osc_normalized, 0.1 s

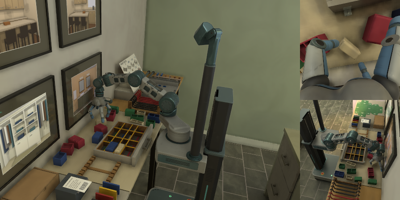R 667 -148 852, -4 6 -100, 81 58 0, 88, tips 0 -54 157, 124 0 138, 0 53 157, -124 0 138. Base. Camera -83 1344 1749, 22 -88 -41, -96 -28 7

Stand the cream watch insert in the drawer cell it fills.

[0.000, 0.002, 0.017, 0.000, 0.000, 0.000, -0.01, 0.000, 0.041, 0.000, 0.000, 0.000, 0.000, 0.000, -0.053, 0.008, 0.000, 0.000, 0.000, 0.000, 0.000, 0.000]
